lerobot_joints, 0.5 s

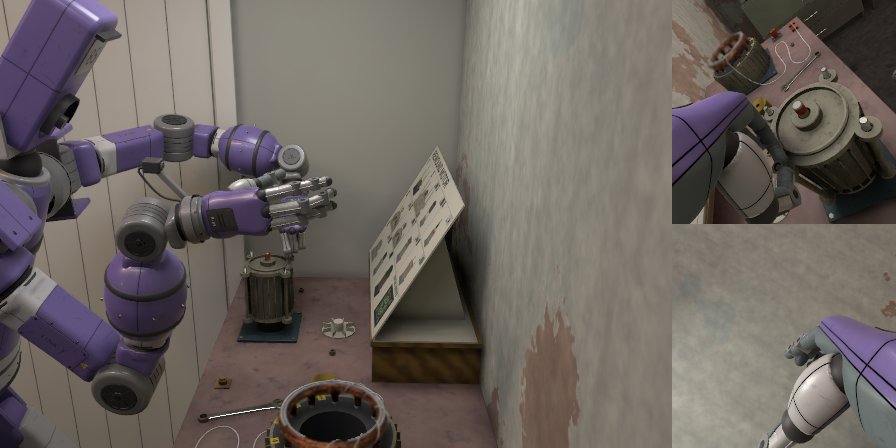R joints 60 -3 15 136 8 -70 79, 543 -237 490, 83 53 18, 52 -85 10, 96, tips 15 -12 123, 21 106 124, 4 106 125, -13 107 122. L joints 119 54 -106 74 133 -71 -84, 526 263 160, 2 1 -100, 4 100 1, 1, tips 19 -35 106, 19 -55 108, 6 -45 62, -10 -43 56. Torso joints 448. Base. Camera 525 -1099 747, 7 93 -35, 100 -8 0
{"right_j1.pos": 59.9, "right_j2.pos": -2.8, "right_j3.pos": 14.8, "right_j4.pos": 135.7, "right_j5.pos": 7.6, "right_j6.pos": -70.2, "right_j7.pos": 79.4, "right_grip.pos": 100, "right_thumb_x.pos": 15.0, "right_thumb_y.pos": -12.1, "right_thumb_z.pos": 123.1, "right_index_x.pos": 21.1, "right_index_y.pos": 105.7, "right_index_z.pos": 124.2, "right_middle_x.pos": 4.0, "right_middle_y.pos": 106.3, "right_middle_z.pos": 125.3, "right_ring_x.pos": -12.5, "right_ring_y.pos": 106.7, "right_ring_z.pos": 121.6, "left_j1.pos": 119.3, "left_j2.pos": 54.0, "left_j3.pos": -106.1, "left_j4.pos": 73.5, "left_j5.pos": 133.3, "left_j6.pos": -71.4, "left_j7.pos": -83.9, "left_grip.pos": 1, "left_thumb_x.pos": 19.1, "left_thumb_y.pos": -34.8, "left_thumb_z.pos": 106.4, "left_index_x.pos": 18.5, "left_index_y.pos": -55.4, "left_index_z.pos": 108.2, "left_middle_x.pos": 6.4, "left_middle_y.pos": -45.3, "left_middle_z.pos": 62.4, "left_ring_x.pos": -9.9, "left_ring_y.pos": -42.8, "left_ring_z.pos": 55.6, "t1.pos": 447.9, "forward.pos": 0.0, "left.pos": 0.0, "turn_left.pos": 0.0}

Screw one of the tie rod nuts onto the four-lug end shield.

{"right_j1.pos": 59.7, "right_j2.pos": -2.8, "right_j3.pos": 14.8, "right_j4.pos": 135.6, "right_j5.pos": 7.7, "right_j6.pos": -69.8, "right_j7.pos": 79.4, "right_grip.pos": 100, "right_thumb_x.pos": 14.9, "right_thumb_y.pos": -12.0, "right_thumb_z.pos": 123.1, "right_index_x.pos": 21.1, "right_index_y.pos": 105.6, "right_index_z.pos": 124.2, "right_middle_x.pos": 3.9, "right_middle_y.pos": 106.3, "right_middle_z.pos": 125.3, "right_ring_x.pos": -12.6, "right_ring_y.pos": 106.7, "right_ring_z.pos": 121.6, "left_j1.pos": 115.6, "left_j2.pos": 30.7, "left_j3.pos": -105.2, "left_j4.pos": 44.0, "left_j5.pos": 124.8, "left_j6.pos": -109.7, "left_j7.pos": -139.4, "left_grip.pos": 0, "left_thumb_x.pos": 16.8, "left_thumb_y.pos": -41.8, "left_thumb_z.pos": 103.0, "left_index_x.pos": 19.7, "left_index_y.pos": -47.2, "left_index_z.pos": 103.8, "left_middle_x.pos": 6.4, "left_middle_y.pos": -44.6, "left_middle_z.pos": 63.1, "left_ring_x.pos": -9.9, "left_ring_y.pos": -42.5, "left_ring_z.pos": 56.0, "t1.pos": 448.9, "forward.pos": 0.1, "left.pos": 0.0, "turn_left.pos": 0.0}
